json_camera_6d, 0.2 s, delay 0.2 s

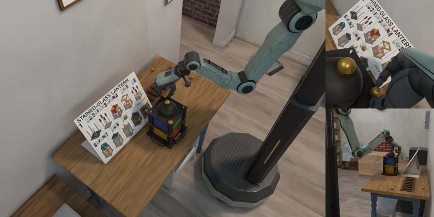R 10 -73 1401, -1 61 79, -100 -8 6, 15, tips 18 32 149, 23 79 150, 9 53 84, -13 50 75. Base. Camera 1285, 1 -61 -79
{"arm": {"position": [0.010, -0.073, 1.401], "rotation": [-0.098, 0.787, -0.609, -0.995, -0.082, 0.055], "gripper": 0.015, "thumb": [0.018, 0.032, 0.149], "index": [0.023, 0.079, 0.150], "middle": [0.009, 0.053, 0.084], "ring": [-0.013, 0.050, 0.075]}, "base": [0.000, 0.000, 0.000]}

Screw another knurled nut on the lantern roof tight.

{"arm": {"position": [0.010, -0.073, 1.401], "rotation": [-0.099, 0.787, -0.609, -0.995, -0.081, 0.056], "gripper": 0.000, "thumb": [0.003, 0.044, 0.148], "index": [0.037, 0.068, 0.150], "middle": [0.009, 0.053, 0.084], "ring": [-0.013, 0.050, 0.074]}, "base": [0.000, 0.000, 0.000]}
